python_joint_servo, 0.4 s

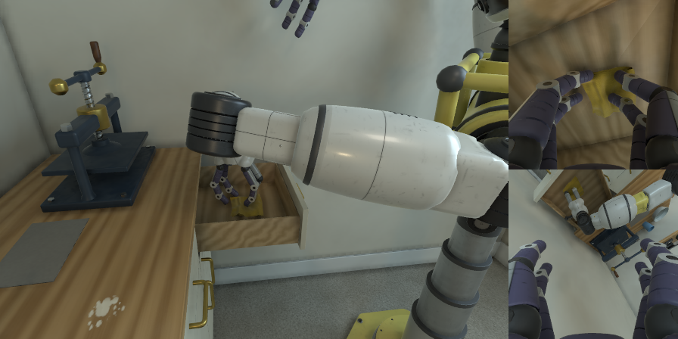R joints 159 10 -123 81 -27 60 136, 653 87 1361, 39 42 -82, -20 91 37, 202, tips 29 -117 235, 29 116 235, -29 116 235, -29 -116 235. L joints 99 27 -111 84 -79 76 -99, 770 207 703, -3 2 -100, -90 -44 2, 44, tips 29 58 235, 29 -12 234, -29 -38 234, -29 50 234. Torso joints 483. Camera 82 948 1350, 56 -69 -46, -78 -62 -1
right.servo_j([2.769, 0.178, -2.138, 1.413, -0.478, 1.052, 2.379])
right.gripper.move(0.202)
right.move_thumb(0.029, -0.117, 0.235)
right.move_index(0.029, 0.116, 0.235)
right.move_middle(-0.029, 0.116, 0.235)
right.move_ring(-0.029, -0.116, 0.235)
left.servo_j([1.732, 0.465, -1.929, 1.470, -1.380, 1.333, -1.736])
left.gripper.move(0.044)
left.move_thumb(0.029, 0.058, 0.235)
left.move_index(0.029, -0.012, 0.234)
left.move_middle(-0.029, -0.038, 0.234)
left.move_ring(-0.029, 0.050, 0.234)
torso.move(0.483)

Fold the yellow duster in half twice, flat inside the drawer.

right.servo_j([2.769, 0.177, -2.138, 1.411, -0.478, 1.053, 2.379])
left.servo_j([1.729, 0.462, -1.931, 1.466, -1.379, 1.335, -1.737])
left.gripper.move(0.057)
left.move_thumb(0.029, 0.068, 0.235)
left.move_index(0.029, -0.015, 0.236)
left.move_middle(-0.029, -0.039, 0.235)
left.move_ring(-0.029, 0.049, 0.234)
